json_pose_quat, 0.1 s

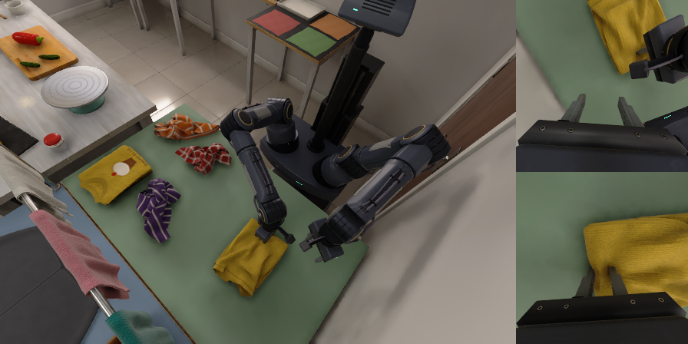R 493 119 819, 1 7 -100, 100 0 1, 28. L 470 270 962, 8 -4 -100, -50 -86 -1, 60. Base. Camera 770 219 1747, -43 -29 -86, -65 75 7
{"right": {"position": [0.493, 0.119, 0.819], "rotation": [0.020, -0.707, -0.706, -0.030], "gripper": 0.028}, "left": {"position": [0.470, 0.270, 0.962], "rotation": [0.009, 0.965, -0.260, 0.042], "gripper": 0.060}, "base": [0.000, 0.000, 0.000]}

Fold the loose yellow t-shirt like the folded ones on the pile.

{"right": {"position": [0.496, 0.119, 0.816], "rotation": [0.022, -0.707, -0.706, -0.026], "gripper": 0.021}}
